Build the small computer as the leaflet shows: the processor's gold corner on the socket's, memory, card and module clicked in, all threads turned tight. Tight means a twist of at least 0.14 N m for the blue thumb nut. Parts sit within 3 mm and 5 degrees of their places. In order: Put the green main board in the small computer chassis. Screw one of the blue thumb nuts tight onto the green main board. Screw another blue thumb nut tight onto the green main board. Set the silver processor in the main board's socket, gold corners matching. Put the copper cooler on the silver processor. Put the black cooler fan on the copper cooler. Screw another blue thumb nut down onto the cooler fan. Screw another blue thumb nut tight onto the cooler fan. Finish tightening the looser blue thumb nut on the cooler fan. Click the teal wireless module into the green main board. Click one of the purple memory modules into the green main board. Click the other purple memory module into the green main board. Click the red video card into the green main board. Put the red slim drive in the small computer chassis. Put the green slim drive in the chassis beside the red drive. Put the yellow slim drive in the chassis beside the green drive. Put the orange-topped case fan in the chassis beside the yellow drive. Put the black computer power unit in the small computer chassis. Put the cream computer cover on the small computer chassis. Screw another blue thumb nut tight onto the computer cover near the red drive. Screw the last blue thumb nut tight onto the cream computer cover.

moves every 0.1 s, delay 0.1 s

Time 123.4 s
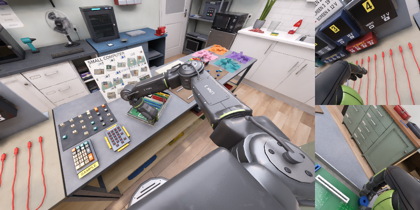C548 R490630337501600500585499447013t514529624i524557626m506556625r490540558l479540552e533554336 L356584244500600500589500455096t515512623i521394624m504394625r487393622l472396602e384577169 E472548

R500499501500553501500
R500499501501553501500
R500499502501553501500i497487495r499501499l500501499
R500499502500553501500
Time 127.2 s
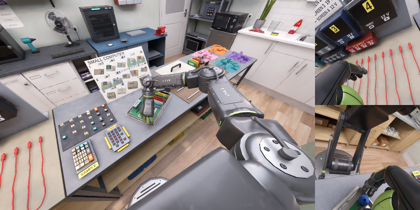C548 R490630337501600499490499401020t515529625i524565626m506564625r490540566l479539559e552558336 L356584244500600500589500455096t515512623i521394624m504394625r487393622l472396602e384577169 E472548

Ri500494500m500495500
R501499499t500500499i500495500m500495500
Ri500499500m500495500
Rt500510498i499496499m500498499
Rt502522493i498491496m499494496r500500498l500500498
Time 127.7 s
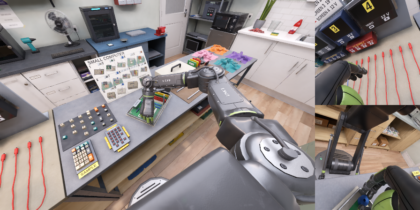C548 R490630337501600499490500401015t515530624i524561626m506559626r490540566l479539559e552558336 L356584244500600500589500455096t515512623i521394624m504394625r487393622l472396602e384577169 E472548

Rt502526491i498489496m499492495r500500497
Ri498489496l501500497
R501499499500503500500t503526490i498488495m500490495r500500497
R501499498501516500500i498487495r500500497l501500498
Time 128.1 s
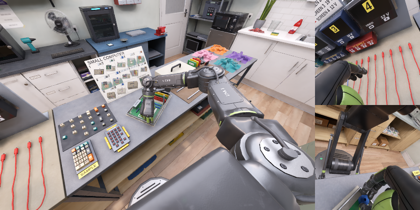C548 R490630337501600499488500401012t514533624i524560625m506560625r490540563l479539556e552558336 L356584243500600500589500455096t515512623i521394624m504394625r487393622l472396602e384577168 E472548

R501499498501531500500t504527489i498486495m500488495l500500498
R501499499500541501500t505530488m500488494r500500497l500500498
R501499499500541501500t505531487m499487494l500500498
R501499499500526501500t506531487i496487495r500501497l500501498
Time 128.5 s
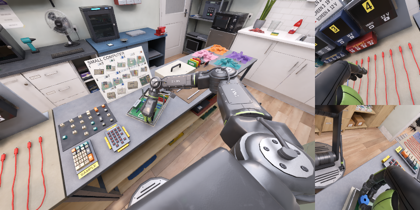C548 R489630337501600500438501422011t513533624i525559625m507560625r490540559l479539554e566557333 L356584243500600500589500455096t515512623i521394624m504394625r487393622l472396602e384577168 E472548

Rm499486493l500501498
Rt509531487r500501498
hold
R500499499500501500500i497486494r500501499l500501499
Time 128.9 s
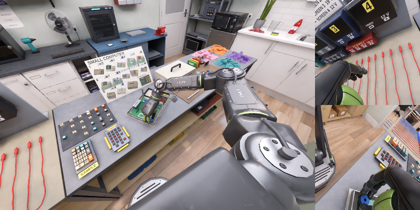C548 R490630337501600500432500427012t513533624i524559625m507560625r490541557l479540552e568557333 L356584244500600500589500455096t515512623i521394624m504394625r487393622l472396602e384577169 E472548

R500499499500508500500e504496499
R500499500500516500500
R500499500500521500500t509531486r499501499
R500499500500521500500
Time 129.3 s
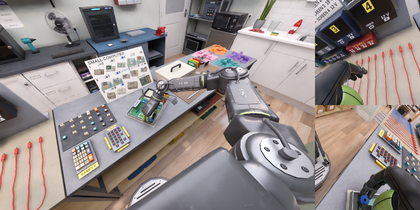C548 R489631337501600499418500443012t513532624i523560625m507560625r490542556l478541551e572556332 L356584244500600500589500455096t515512623i521394624m504394625r487393622l472396602e384578169 E472548

R500499500500513500500
hold
hold
hold
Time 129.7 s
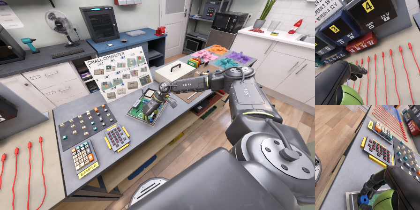C548 R489630337501600499412500452012t513533624i523560625m507560625r490543556l478541551e574555331 L356584244500600500589500455096t515512623i521394624m504394625r487393622l472396602e384577169 E472548

Rt508524491i498489496m499490495
Rt503508498i499496499m500496499
R500499499501499500500t500499500i500501500m500501500
R500499500501497500500t500497500i500503500m500503500
R501500500500489500500t500496500i500505500m500505500
R501500499500480500500t502494500i500508500m500507500r500500503l500500503
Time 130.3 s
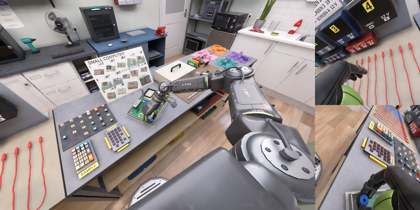C548 R489630338501600500416501446019t512529624i523563625m507563625r490543556l478541551e573555332 L356584244500600500589500455096t515512623i521394624m504394625r487393622l472396602e384578169 E472548

R501499498500471500500t502496500i500505500r500499504l500499503
R501499499500465500500r500498507l501498506
R501499499500463500500t501500500r500499504l500499503
R501499499500463500500t501501500m499500500r500501503l500500503
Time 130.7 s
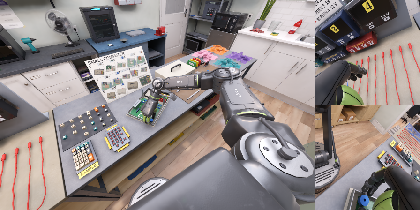C548 R489631337501600500452500412028t514525624i523568625m507568625r490541562l478540556e562558334 L356584244500600500589500455096t515512623i521394624m504394625r487393622l472396602e384578169 E472548

R502499499500467500500r500500502l500500502
R502499499500473500500r500500502
R501499499500485500500
R501499500500496499500r500500501l501500501
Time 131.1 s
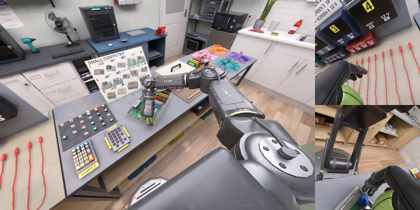C548 R490630337500600500490500401027t515526624i523568625m506568625r490541564l478540558e553559336 L356584244501600500589500455096t515512623i521394624m504394625r487393622l472396602e384578169 E472548

Rr500499501
R502499500500500500500
Rr500499501l500499501
Rt500505500i500495500m500496500
hold
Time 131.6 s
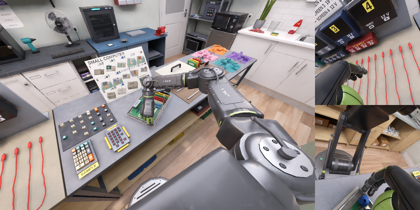C548 R490630337501600499490500400027t515526624i523568625m506568625r490540566l479539560e552559336 L356584244500600500589500455096t515512623i521394624m504394625r487393622l472396602e384578169 E472548

Rt500505500i500495500m500496500
Rt500499500i500495500m500496500
Rt500499500i500495500m500496500
Ri500495500m500496500
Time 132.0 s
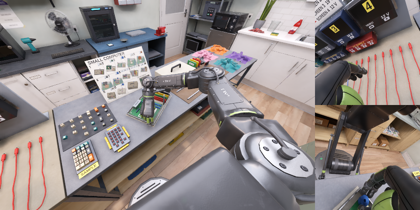C548 R490630337501600499490500400018t515529625i524561626m506562625r490540566l478539560e552559336 L356584244500600500589500455096t515512623i521394624m504394625r487393622l472396602e384578168 E472548

Ri500499500m500496500
Rm500496501
Rm500498500
Rt501513497i499493498m500496498r500501499l501501499
R501500500t502524492i498487495m500491494r500500497l501500497
Rt503532487i497483493m499486492l501500497
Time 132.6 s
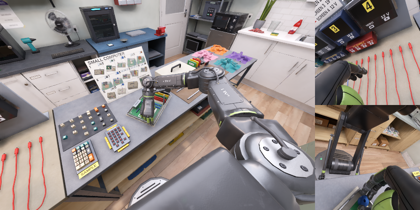C548 R490630337501600499490500400013t515530624i524559625m506558625r490540565l479539559e552559336 L356584244501600500589500455096t515512623i521394624m504394625r487393622l472396602e384578169 E472548

R501499500500503500500t502523492i498488496m499490495r500500497l501500497
R501499500500517500500t503520493r500500497l501500497e513495499
R500499499501532500500r500500497
R500499500501540501500t504523492i497487495m500489495r500500497l500500498
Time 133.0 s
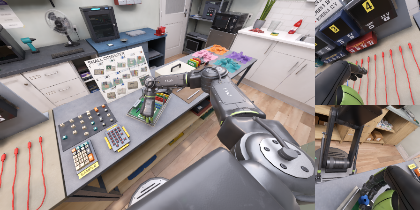C548 R490630337502600500466500406012t512531624i525557625m505558625r490540561l479539555e558557335 L356584244501600500589499455096t515512623i521394624m504394625r487393622l472396602e384578169 E472548

R500499501500541501500t507527490i496487495m500487494r500501497l500500498
R500499501500526501500t509529488i496485494m500486493l500501498
R500499501500509501500t511529488r500501498l500501498
Rt512529488m499485492r500501498
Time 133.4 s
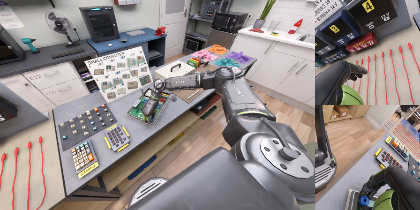C548 R489630337501600499432500426011t509532623i524557625m507559625r490541558l479540552e567556333 L356584244500600500589500455096t515512623i521394624m504394625r487393622l472396602e384577169 E472548

Rl500501499
R501499500500501500500
R501499500501508500500t513529488i496484493r499501499l500501499
R501499500501516500500
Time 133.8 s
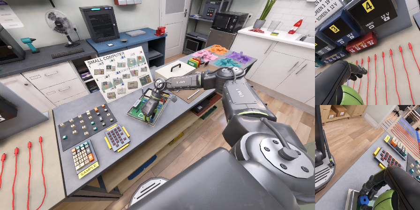C548 R489630337501600499428500430010t510532623i525557625m505558625r490541557l478541551e569556333 L356584244500600500589500455096t515512623i521394624m504394625r487393622l472396602e384577169 E472548

R501499500500521500500
R501499499500521500500
R501499499500513500500t514529488i495483492m500488494r500501500
R501499499500505500500
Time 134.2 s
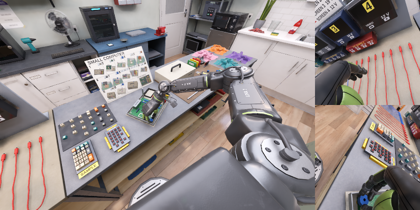C548 R489630337501600499413500451010t510532623i525557625m505557624r490542556l478541551e574555331 L356584244500600500589500455096t515512623i521394624m504394625r487393622l472396602e384577169 E472548

hold
Rt516529487
hold
hold
R501499499500500500500t507516495i497491496m500494497
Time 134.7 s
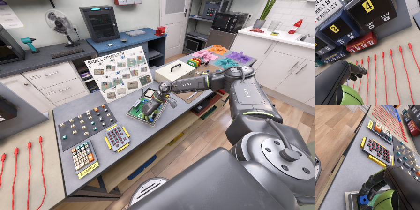C548 R489630337501600499412500452010t515532624i526557625m505557624r490543556l478541551e574555331 L356584244500600500589500455096t515512623i521394624m504394625r487393622l472396602e384577169 E472548

R500499499500499500500t493500500i500499500m500499500
Rt493498500i500502500m500502500
R500499500500498500500t495496500i500504500m500504500
R501499500500490500500t498494499i501511500m500508500r500499502l500499501
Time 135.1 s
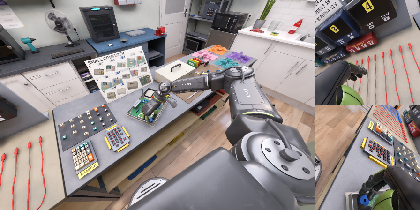C548 R489630337501600499413500451014t512529624i526559625m505559625r490543556l478541551e574555331 L356584244500600500589500455096t515512623i521394624m504394625r487393622l472396602e384577169 E472548

R501499499500480500500t501494500i499511500m501509501r500499504l501497503
R501500499500471500500t503498500i498506500m501506500l501498505
R501500499501465500500m501502500r500499506
R501499499500463500500t502502500r500499505
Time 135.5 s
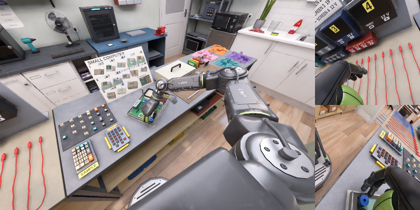C548 R489630337501600499435500424029t513524624i525569625m506568625r490542560l479539555e565557334 L356584244500600500589500455096t515512623i521394624m504394625r487393622l472396602e384577169 E472548

R501499499500463500500r500499505l500500502
R502499499500467500500r500500502
R502499499500474500500r500500502l500500502
R501499499500485500500r500500501
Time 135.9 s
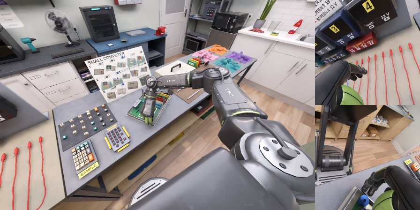C548 R490630337500600499482499402027t514526624i524568625m506568625r490540565l478539557e554558336 L356584244500600500589500455096t515512623i521394624m504394625r487393622l472396602e384577169 E472548

Rl501500502
hold
hold
Rt501504500i500495500m500496500
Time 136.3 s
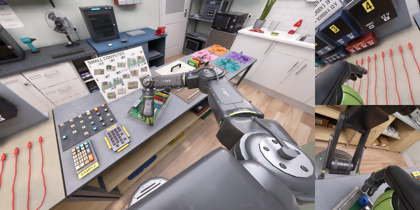C548 R490630337501600499490499400027t514526624i524568625m506568625r490540566l479539559e552558336 L356584244500600500589500455096t515512623i521394624m504394625r487393622l472396602e384577169 E472548

hold
R501499500i500495500m500496500
Rt500498500i500495500m500496500
Ri500495500m500496500
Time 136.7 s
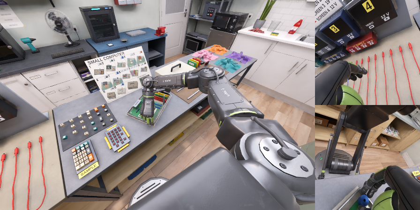C548 R490630337501600499490499401019t515528624i524562625m506563625r490540566l479539559e552558336 L356584244501600500589500455096t515512623i521394624m504394625r487393622l472396602e384577169 E472548

Ri500495500m500496500
Ri499495500m500495500
Ri499500500m500495500
Rt500504500i499498499m500499499
Rt501513497i499493497m499495497r500500498l500501498
Rt502524492i498487495m499490494r500500497l500500497
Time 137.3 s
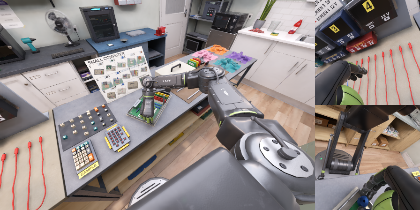C548 R489630337501600499490499400016t515527624i524559626m506559625r490540566l479539559e552558336 L356584244500600500589500455096t515512623i521394624m504394625r487393622l472396602e384577169 E472548

Rt503525491i497486495m499488494
R501499500500503500500t502518494i497489496m500491496r500500497l501500498
R501499500501516500500r500500497l501501498
R501499500501531500500l501501498e525497497
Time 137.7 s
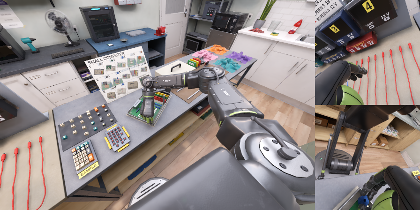C548 R490630337501600499485500401013t515530623i523558625m506558625r490540563l479539556e555558336 L356584244500600500589500455096t515512623i521394624m504394625r487393622l472396602e384577169 E472548

R501499500500541500500t502519494i498488495m499490495r500500497l500500498
R501499501500542501500t505522492i498487495m499488494l500500498
R500499501500527501500t509524491i497487494m499486493r500501497l500500498
Rt512525490i497487494m499485492r500501497l500501498
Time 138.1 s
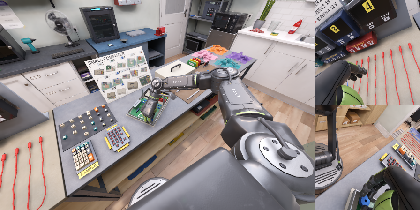C548 R490631337501600499435500424010t507532622i524555625m506560625r490540560l479540553e567557333 L356584244500600500589500455096t515512623i521394624m504394625r487393622l472396602e384578169 E472548

Rt514527490i497485494m499482491
Rr500501498l500501499
R499498501501502501500
R500499501501509500500t514527489m499483492r499501499l500501499
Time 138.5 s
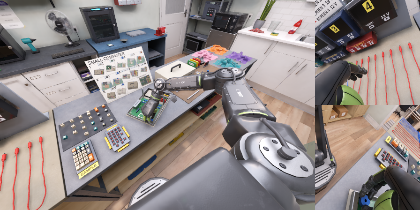C548 R490631337501600499432500426009t509532623i526554625m506559625r490542557l478541551e568557333 L356584244501600500589500455096t515512623i521394624m504394625r487393622l472396602e384578169 E472548

R500499501500517500500
R500499501500521500500t515528489i494485493r500501499
R500499501500522500500
R500499501501514501500
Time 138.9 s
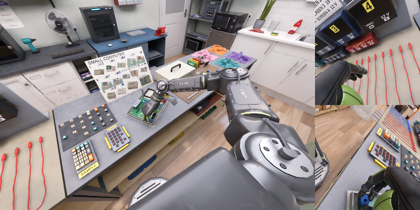C548 R489631337501600499416500445008t509533623i526554625m503557625r490542556l478542551e573556331 L356584244500600500589500455096t515512623i521394624m504394625r487393622l472396602e384578169 E472548

R500499501501505501500t516527489i494483492
hold
Rt508526489i493487494m502487493
Rt507525490i491489495
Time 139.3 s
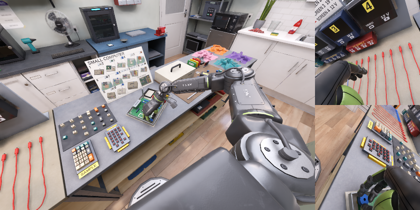C548 R489631338501600499412500452005t511534623i530554625m503554624r490543556l478542550e575556331 L356584244500600500589500455096t515512623i521394624m504394625r487393622l472396602e384578168 E472548

Rt506518494i493492496m502494496r500499502l500499501
Rt505502500i498500499m501505500r500498506l501499503
Rt505493502i499509500m501512502r500497507l501498507
Rt504492502i498509500m501513502r500499507l500499505
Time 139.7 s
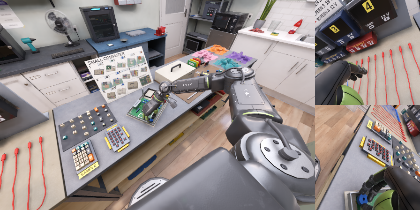C548 R489631338500600499412500453011t511533623i526560626m505557624r490541559l479541553e575556330 L356584244500600500589500455096t515512623i521394624m504394625r487393622l472396602e384578168 E472548

Rt505492501i498508499m501511501
Rt502496500i499502499m500504500r500500502l500500502
Rt500499500r500500502
Rt499501500m500499500
